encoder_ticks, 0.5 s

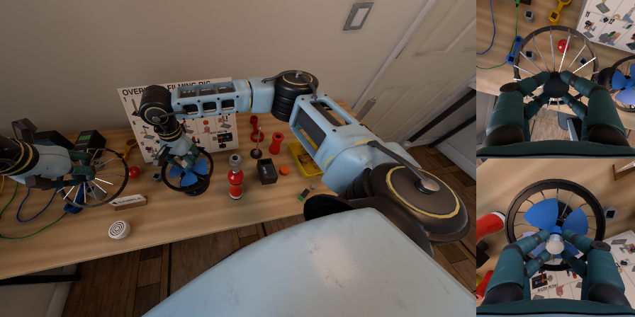R joints 86 24 -88 95 -94 91 -153, 462 -42 948, 1 0 -100, 72 69 0, 16, tips 19 -16 131, 19 16 131, -19 16 131, -19 -16 131. L joints 84 56 -72 118 -105 90 -36, 497 197 1037, 37 -3 -93, -9 -100 0, 13, tips 20 14 129, 19 -15 130, -19 -16 130, -19 16 130. Torso joints 696. Base. Head -31 54. Camera 116 -37 1386, 49 -30 -81, -52 -85 0
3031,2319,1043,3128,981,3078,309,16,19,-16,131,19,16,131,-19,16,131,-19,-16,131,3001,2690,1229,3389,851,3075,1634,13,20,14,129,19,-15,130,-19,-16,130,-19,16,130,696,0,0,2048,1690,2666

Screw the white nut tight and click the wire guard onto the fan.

3033,2319,1042,3128,982,3077,183,16,19,-16,131,19,16,131,-19,17,131,-19,-17,131,3001,2690,1230,3389,851,3075,1634,0,18,-7,119,19,19,109,-19,19,108,-19,-18,109,696,0,0,2048,1691,2666
